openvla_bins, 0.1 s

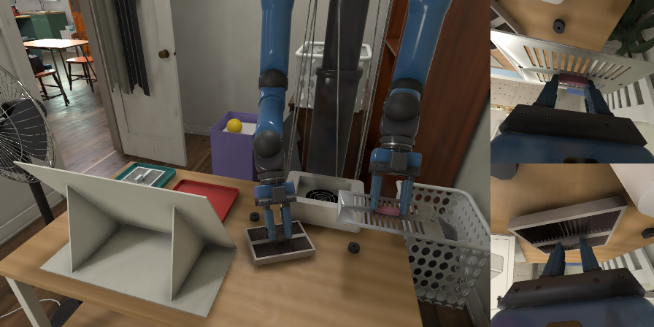R 85 172 747, 12 99 -10, 98 -10 19, 31. L 313 95 665, -17 98 -9, 96 14 -25, 49. Base. Camera 562, 0 -87 -49

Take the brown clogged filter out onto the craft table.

128 130 129 128 128 128 130 128 128 128 128 128 128 107 128 128 128
